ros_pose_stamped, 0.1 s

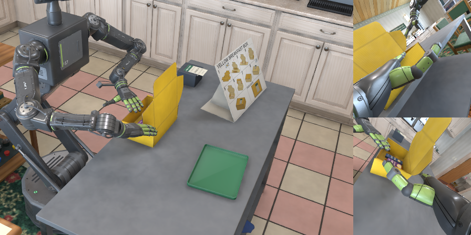R 573 -258 922, 7 16 -98, 34 92 18, 91, tips 116 43 48, 26 145 95, 4 153 101, -17 145 98, -39 125 83. L 394 15 830, 43 -32 -85, -65 54 -53, 94, tips 116 -43 47, 30 -148 91, 9 -156 99, -13 -145 98, -37 -124 84. Base. Camera 1172 -1337 1946, -30 76 -58, 90 42 8
right_pose: {position: {x: 0.5727, y: -0.2576, z: 0.9219}, orientation: {x: 0.175, y: 0.981, z: 0.086, w: 0.018}}
right_gripper: {position: 0.0914}
right_thumb: {thumb_x: 0.1158, thumb_y: 0.0429, thumb_z: 0.0477}
right_index: {index_x: 0.0256, index_y: 0.1451, index_z: 0.0953}
right_middle: {middle_x: 0.0044, middle_y: 0.1533, middle_z: 0.1014}
right_ring: {ring_x: -0.0174, ring_y: 0.1446, ring_z: 0.0976}
right_little: {little_x: -0.0389, little_y: 0.1250, little_z: 0.0830}
left_pose: {position: {x: 0.3942, y: 0.0150, z: 0.8302}, orientation: {x: -0.414, y: 0.867, z: -0.246, w: 0.130}}
left_gripper: {position: 0.0941}
left_thumb: {thumb_x: 0.1155, thumb_y: -0.0429, thumb_z: 0.0467}
left_index: {index_x: 0.0303, index_y: -0.1478, index_z: 0.0914}
left_middle: {middle_x: 0.0088, middle_y: -0.1561, middle_z: 0.0987}
left_ring: {ring_x: -0.0133, ring_y: -0.1448, ring_z: 0.0977}
left_little: {little_x: -0.0368, little_y: -0.1241, little_z: 0.0841}
base: {forward: 0.0000, left: 0.0000, turn_left: 0.000}

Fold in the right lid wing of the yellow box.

right_pose: {position: {x: 0.5364, y: -0.2484, z: 0.9224}, orientation: {x: 0.206, y: 0.974, z: 0.087, w: 0.020}}
right_gripper: {position: 0.0927}
right_thumb: {thumb_x: 0.1159, thumb_y: 0.0428, thumb_z: 0.0465}
right_index: {index_x: 0.0284, index_y: 0.1485, index_z: 0.0900}
right_middle: {middle_x: 0.0044, middle_y: 0.1537, middle_z: 0.1011}
right_ring: {ring_x: -0.0177, ring_y: 0.1441, ring_z: 0.0978}
right_little: {little_x: -0.0389, little_y: 0.1252, little_z: 0.0831}
left_pose: {position: {x: 0.3904, y: 0.0179, z: 0.8078}, orientation: {x: -0.425, y: 0.872, z: -0.220, w: 0.101}}
left_gripper: {position: 0.0796}
left_thumb: {thumb_x: 0.1156, thumb_y: -0.0426, thumb_z: 0.0469}
left_index: {index_x: 0.0287, index_y: -0.1372, index_z: 0.1040}
left_middle: {middle_x: 0.0061, middle_y: -0.1538, middle_z: 0.1009}
left_ring: {ring_x: -0.0145, ring_y: -0.1416, ring_z: 0.1004}
left_little: {little_x: -0.0354, little_y: -0.1170, little_z: 0.0922}
base: {forward: 0.0000, left: 0.0001, turn_left: 0.000}
